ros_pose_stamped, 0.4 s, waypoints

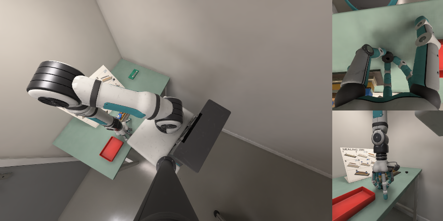R 341 198 18, 0 0 -100, 76 65 0, 25, tips 0 -20 146, 89 -29 145, 12 17 146, -12 17 146, -100 -32 140. Base. Camera -25 144 927, 21 -29 -93, -81 -59 0
pose: {position: {x: 0.3407, y: 0.1980, z: 0.0183}, orientation: {x: -0.418, y: -0.909, z: 0.002, w: 0.002}}
gripper: {position: 0.0248}
thumb: {thumb_x: 0.0000, thumb_y: -0.0198, thumb_z: 0.1457}
index: {index_x: 0.0893, index_y: -0.0293, index_z: 0.1453}
middle: {middle_x: 0.0120, middle_y: 0.0166, middle_z: 0.1463}
ring: {ring_x: -0.0124, ring_y: 0.0168, ring_z: 0.1458}
little: {little_x: -0.0997, little_y: -0.0324, little_z: 0.1402}
base: {forward: 0.0000, left: 0.0000, turn_left: 0.000}

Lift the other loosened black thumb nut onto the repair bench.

pose: {position: {x: 0.3408, y: 0.1980, z: 0.0185}, orientation: {x: -0.418, y: -0.909, z: 0.001, w: 0.002}}
gripper: {position: 0.0265}
thumb: {thumb_x: 0.0000, thumb_y: -0.0208, thumb_z: 0.1456}
index: {index_x: 0.0892, index_y: -0.0293, index_z: 0.1454}
middle: {middle_x: 0.0121, middle_y: 0.0177, middle_z: 0.1461}
ring: {ring_x: -0.0124, ring_y: 0.0178, ring_z: 0.1458}
little: {little_x: -0.1001, little_y: -0.0325, little_z: 0.1400}
base: {forward: 0.0002, left: -0.0001, turn_left: 0.000}
